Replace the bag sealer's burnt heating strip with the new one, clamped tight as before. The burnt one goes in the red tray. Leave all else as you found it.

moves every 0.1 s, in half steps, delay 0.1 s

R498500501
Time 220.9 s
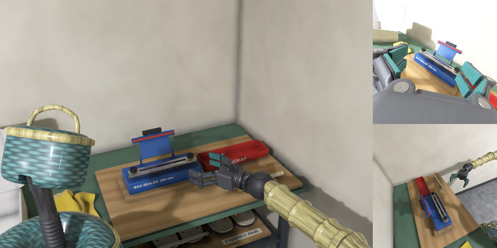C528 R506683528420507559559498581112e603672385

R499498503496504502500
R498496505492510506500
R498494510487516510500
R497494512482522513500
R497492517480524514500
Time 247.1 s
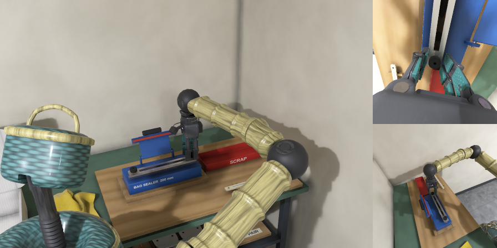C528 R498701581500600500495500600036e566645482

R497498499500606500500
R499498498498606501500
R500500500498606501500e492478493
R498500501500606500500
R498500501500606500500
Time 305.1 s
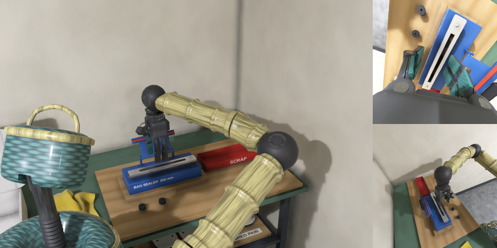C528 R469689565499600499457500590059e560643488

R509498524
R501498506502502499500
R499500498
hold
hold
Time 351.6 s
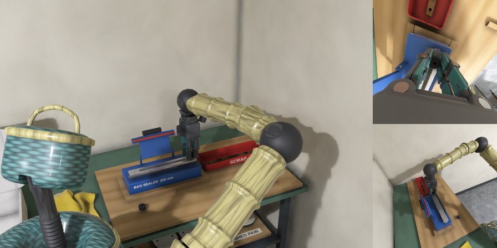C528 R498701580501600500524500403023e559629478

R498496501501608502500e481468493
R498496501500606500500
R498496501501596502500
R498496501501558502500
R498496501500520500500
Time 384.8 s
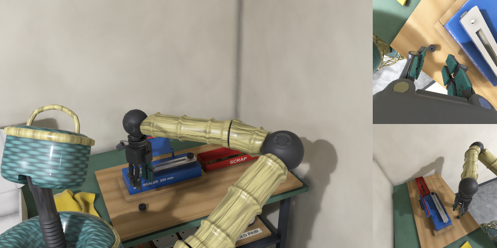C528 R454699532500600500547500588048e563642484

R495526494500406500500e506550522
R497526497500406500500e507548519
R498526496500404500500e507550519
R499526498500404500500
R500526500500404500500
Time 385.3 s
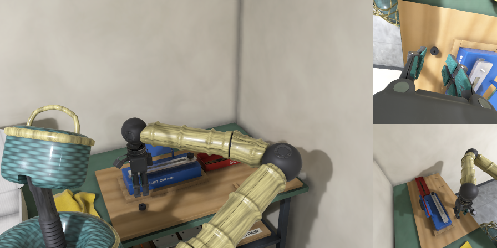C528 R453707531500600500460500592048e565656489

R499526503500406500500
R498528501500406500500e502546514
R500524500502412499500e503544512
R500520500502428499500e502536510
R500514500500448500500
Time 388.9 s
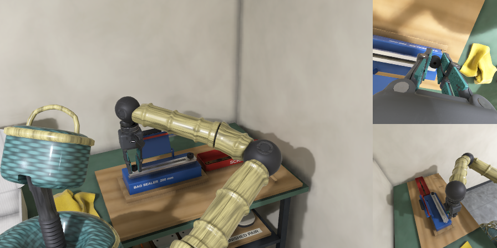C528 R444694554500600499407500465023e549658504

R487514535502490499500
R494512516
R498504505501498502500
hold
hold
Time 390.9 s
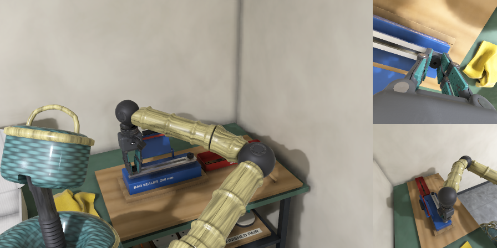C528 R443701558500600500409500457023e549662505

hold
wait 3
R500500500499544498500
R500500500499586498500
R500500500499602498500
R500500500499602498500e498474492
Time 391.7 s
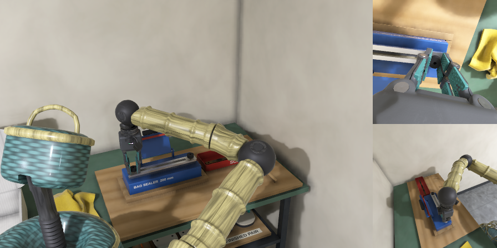C528 R443701558500600500400500497023e549657503

R500500500499604498500
R500500500497606499500
R500500500497606499500
R500500500497606499500
R500500500499606498500e492464488
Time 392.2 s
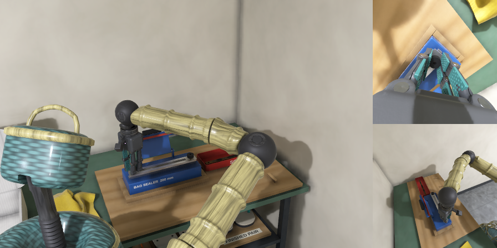C528 R444701558500600500443500582023e548648500

R499498498497606499500
R500498500498608501500
R499498498497608499500
R499498498497606499500e488462488
R499498498498606501500
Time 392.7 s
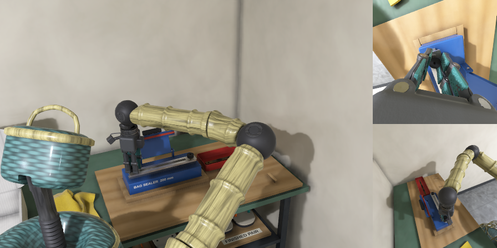C528 R444701558500600500538500592023e546637496

R499498498498608501500
R499498498497608499500
R499498498498606501500
R499498498498608501500e481458482
R499498498498610501500
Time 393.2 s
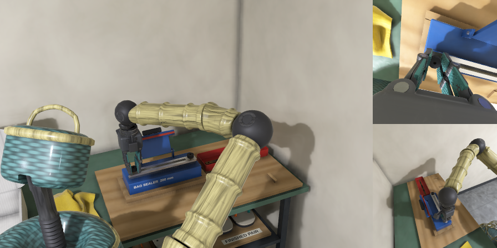C528 R444701558500600501599500517023e541625491

R499498498498612501500
R497498499498612501500
R497498499498614501500
R497500499500612500500
R497500499500612500500e460448475
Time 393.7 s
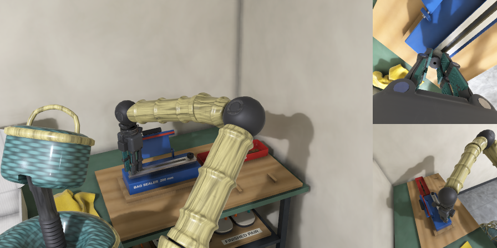C528 R444701558500600500563500423023e532610485

R497500499498614501500
R497500499497610499500
R497500499499572498500
R497500499499528498500
hold
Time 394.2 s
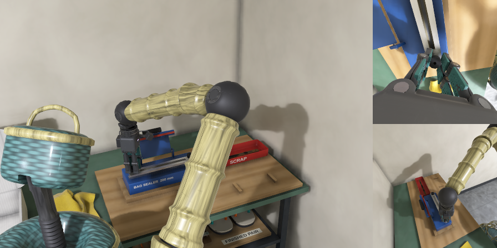C528 R444701558500600500483500401023e523600479

hold
R497500499500498500513
hold
hold
hold
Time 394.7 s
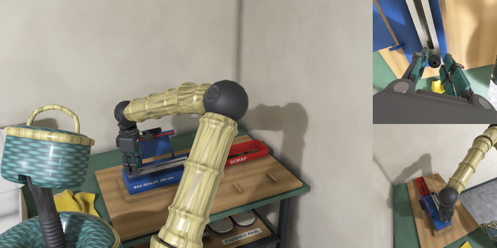C528 R444701558500600500483500402036e522600479

R500498500500494500500
R500498500500456500500
R500500500500412500500
R503502501500392500500
R500500500500386500500
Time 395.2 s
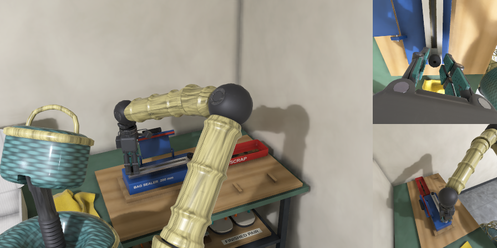C528 R444701558500600500526500404036e530607483

R499500498500386500500
R500500500500390500500
R500500500500392500500
R500500500500392500500
R500500500500390500500e529556524
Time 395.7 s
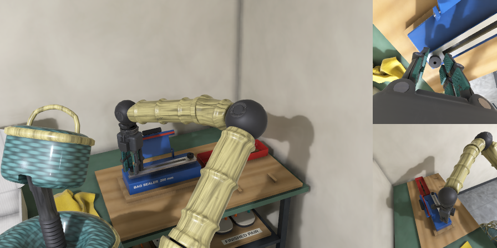C528 R444701558500600500597500474036e540622490

R500502500500390500500
R498502501500390500500
R497500499500392500500
R499500498500392500500
R500500500500394500500
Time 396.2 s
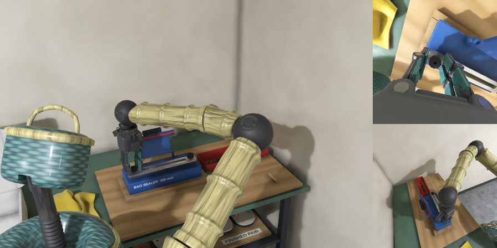C528 R444701558500600500572500570036e545635496

R500500500500394500500e515546517
R498500501500394500500
R500502500500396500500
R500502500500398500500
R500500500501396502500
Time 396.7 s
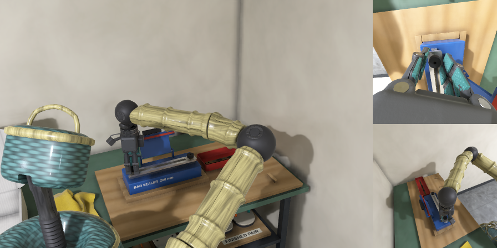C528 R444701558500600500481500598036e548646500

R500500500500394500500e507542515
R500500500502394499500
R498500501502396499500
R497500499500398500500
R500500500500398500500
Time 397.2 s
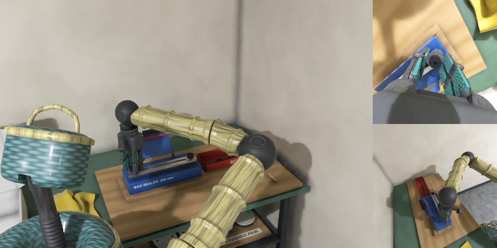C528 R444701558500600500408500538036e549655503

R500502500500396500500e500538513
R500500500500412500500
R498500501500450500500
hold
R499500498
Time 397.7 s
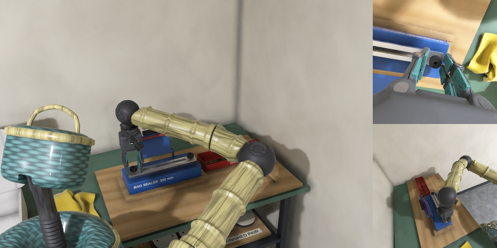C528 R444701558500600500405500469036e549661505

hold
hold
R499500498500500500481
hold
hold
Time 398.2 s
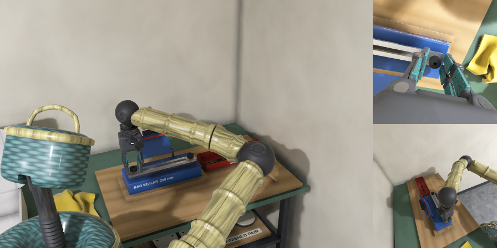C528 R444701558500600500405500469025e549661505

hold
R498500501500504500500
R498500501500536500500
R498500501500578500500
R500500500500602500500
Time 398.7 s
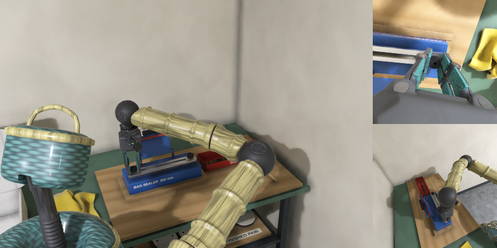C528 R444701558500600500400500497025e549658504

R500500500500606500500e498470490
R500500500499606498500
R501500502498606501500
R500500500498608501500
R500500500499606498500e493466490
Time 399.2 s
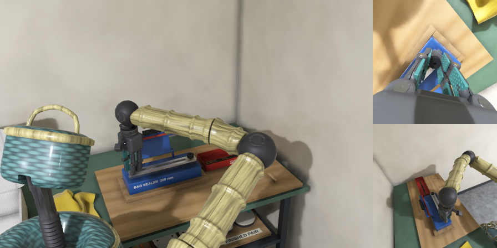C528 R443701558499600500444500583025e549649501

R500498500499606498500
R500498500497608499500
R500498500498606501500
R500498500499606498500e491462486
R502498499497606499500
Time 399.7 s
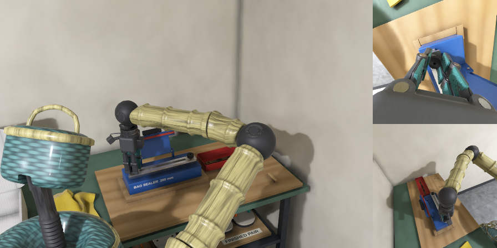C528 R443701558500600501539500592025e546639497

R502498499498606501500
R501498497500606500500
R499498498497606499500
R499498498497606499500
R499498498498610501500e480456481
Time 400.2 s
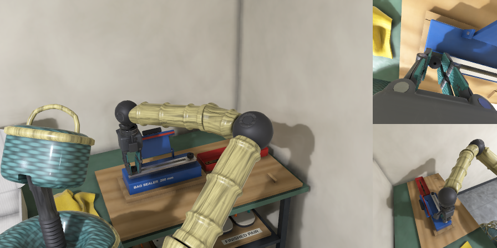C528 R444701558500600500599500516025e542627492

R499498498500610500500
R498498496500610500500
R498498496498610501500
R498498496498610501500
R497498497500612500500
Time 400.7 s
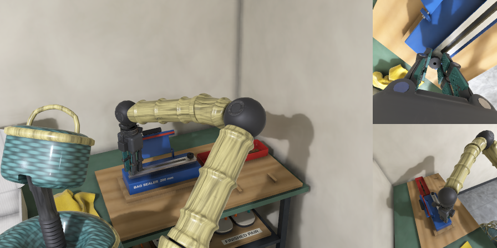C528 R444701558500600500564500423025e534613486

R497498497499612498500e458448475
R497498497498604501500
R497498497500562500500
R497498497499522498500
hold
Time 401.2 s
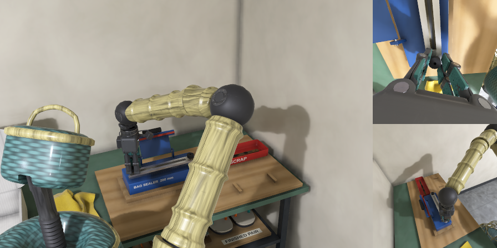C528 R444701558500600500498500400025e526603481

hold
R497498499498500501511
hold
hold
R497500499500498500500
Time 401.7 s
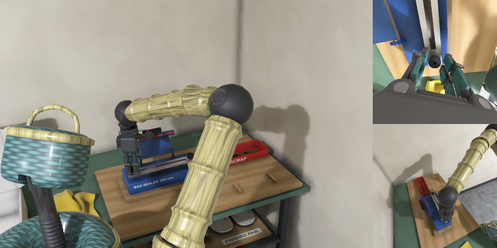C528 R444701558500600500497500400036e526603481

R497500499500474500500
R499500498500430500500
R503502501500398500500
R501500502500388500500
R498500501500388500500
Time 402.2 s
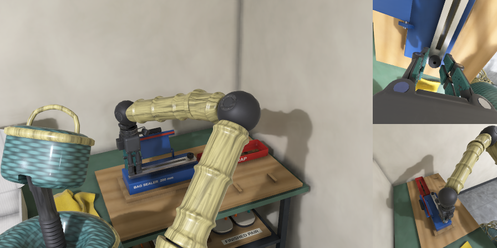C528 R444701558500600500560500420036e534613486

R499500498501388502500
R500500500501390502500
R500500500500392500500
R498500501502394499500
R500502500500394500500
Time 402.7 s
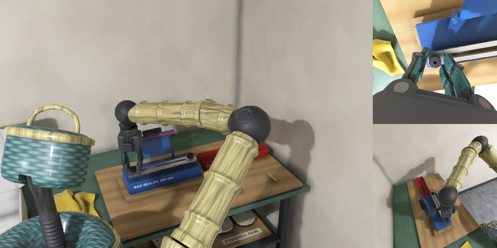C528 R443701558500600500599500510036e542626492

R502502499500392500500e521552521
R500500500500392500500
R500500500500394500500
R498500501500394500500
R500500500500394500500
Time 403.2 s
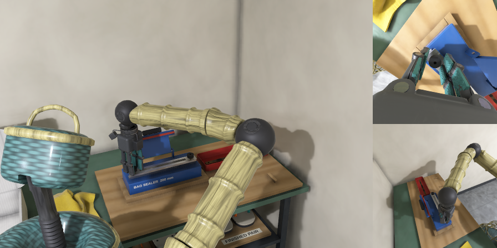C528 R444701558500600500544500590036e546639497

R499500498500394500500e510544517
R497500499502394499500
R500502500500394500500
R500502500500394500500
R500500500500394500500
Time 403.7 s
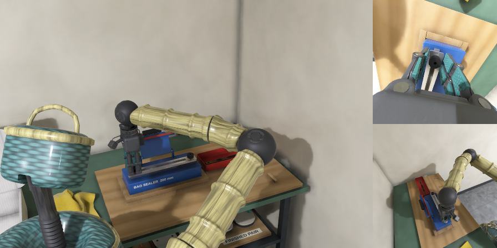C528 R444701558500600500448500585036e548649501

R500500500500394500500e504540514
R498500501500392500500
R500502500500392500500
R500500500503394501500
R500500500502398499500
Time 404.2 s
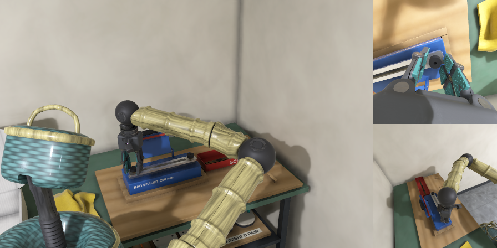C528 R444701558500600500400500502036e549658504

R498500501500422500500e498526510
R498500501500462500500
hold
hold
hold
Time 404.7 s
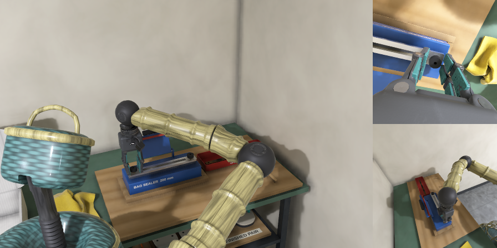C528 R444701558500600500406500466036e549662505

R498500501500500500481
R499500498
hold
hold
R500500500500524500500
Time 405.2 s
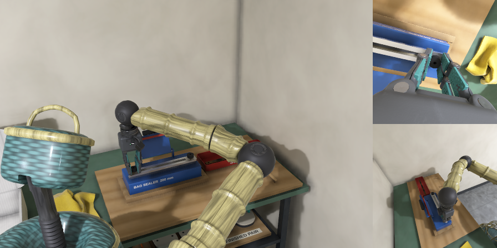C528 R443701558500600500406500466023e549662505

R500500500498568501500
R500500500497598499490e500472491
R500500500499604498500
R500500500500606500500
R500500500500608500500e499470489
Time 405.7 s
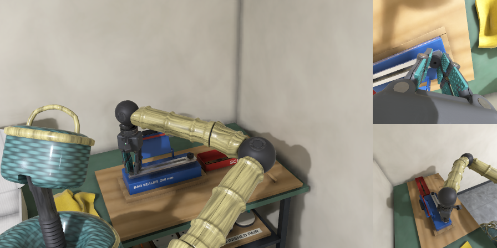C528 R444701558500600500411500546023e549654503

R500500500498606501500
R500500500498606501500
R500500500500606500500
R500500500499608498500e492466488
R500500500497608499500
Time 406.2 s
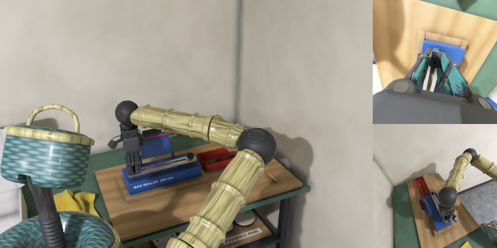C528 R444701558500600500492500600023e548645499

R500500500498606501500
R500500500498606501500
R500500500497606499500
R500500500497606499500e485460487
R500500500498606501500
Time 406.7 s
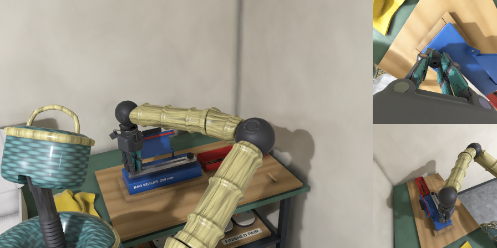C528 R444701558500600500579500561023e545634495

R500500500500606500500
R500500500500608500500
R500500500498610501500
R500500500498612501500e476454480
R500500500499610498500
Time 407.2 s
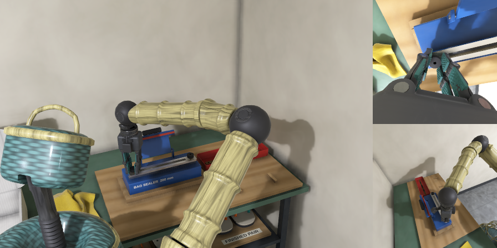C528 R444701558500600500593500464023e539621490

R498500501499610498500
R498500501497610499500
R499500498497612499500e460448476
R499500498499612498500
R499500498499578498500
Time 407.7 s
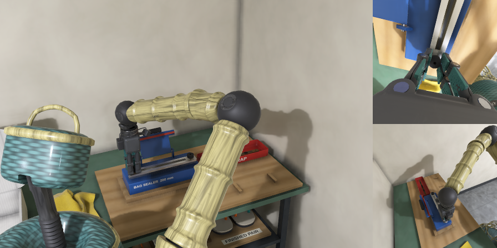C528 R444701558500600500515500401023e529606483

R500500500499532498500
hold
hold
R500500500499500498513
hold
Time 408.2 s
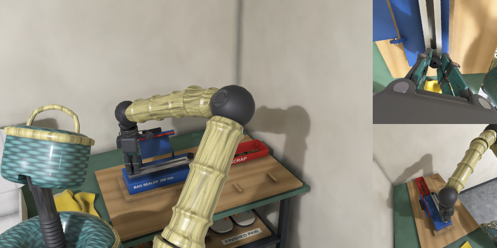C528 R444701558500600500501500400026e527604482

hold
hold
R497500499500486500500
R497500499500444500500
R500500500500406500500
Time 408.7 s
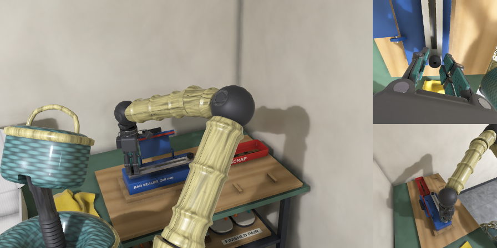C528 R444701558501600500519500402036e529607483

R501500502501390502500
R500500500500388500500
R499500498500390500500
R499500498500390500500e534558526
R500500500500388500500
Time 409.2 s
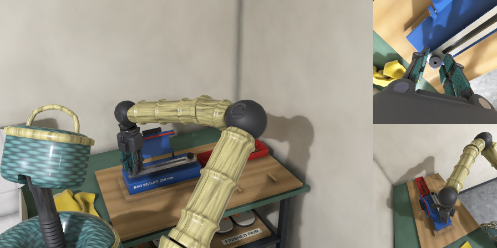C528 R444701558500600500594500467036e539622490

R501500502500388500500
R498500501500390500500
R499500498500394500500
R500502500500394500500
R500502500500394500500e516548519
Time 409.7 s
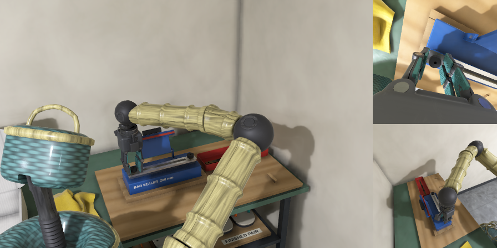C528 R444701558500600500577500564036e545634495

R498500501500394500500
R500500500500394500500
R499500498500396500500
R499500498501394502500
R500502500500394500500e509544514
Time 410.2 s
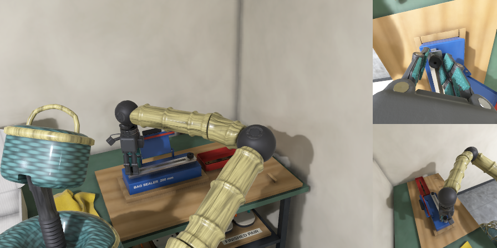C528 R444701558500600500488500599036e548645499

R500502500502394499500
R498500501500392500500
R498498501500392500500
R500500500500394500500
R500502500502394499500e503536512
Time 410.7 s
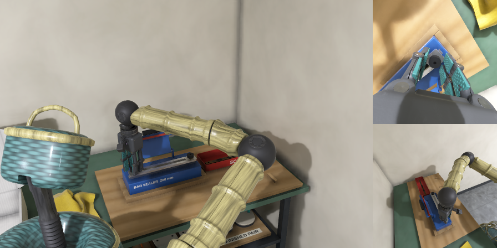C528 R444702558500600500410500543036e549655503

R500502500502394499500
R499500498500396500500
R497500499500414500500
R498500501500456500500
hold
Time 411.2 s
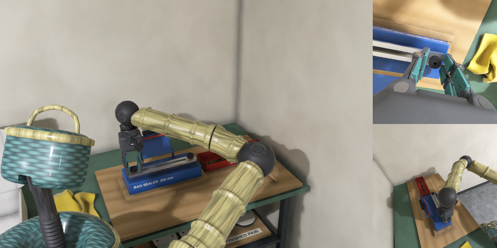C528 R443702558500600500406500466036e549662505

hold
hold
hold
R500500500500500500481
hold
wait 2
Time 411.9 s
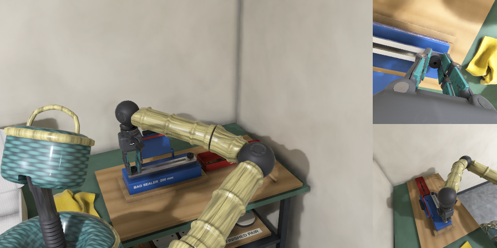C528 R443702558500600500406500466025e549662505

R500500500500520500500
R500500500500562500500e500486496
R500500500500594500490
R500500500500604500500e498472492
R500500500499606498500
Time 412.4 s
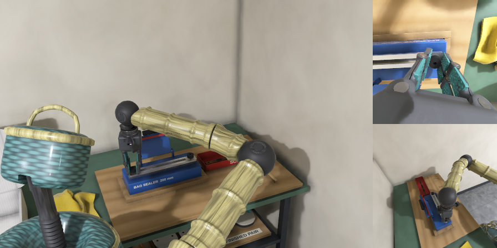C528 R443702558500600500401500516024e549657504

R500500500497606499500
R500500500500606500500e497468488
R500498500500606500500
R500498500500608500500
R500498500500606500500
